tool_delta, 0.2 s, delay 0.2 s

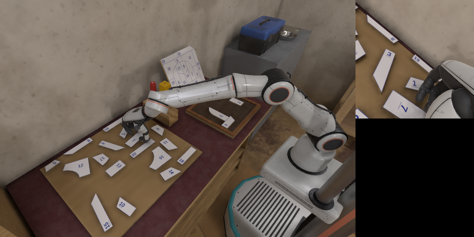R -191 728 664, 0 100 0, -82 0 57, 26, tips 24 33 155, 24 99 156, 9 62 105, -14 57 93, -30 55 85. Base. Camera 744, 1 67 74, 100 -1 0

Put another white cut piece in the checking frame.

R499500504500500500493t500507500i500495501m500500500r500500500l500500499 B500500500
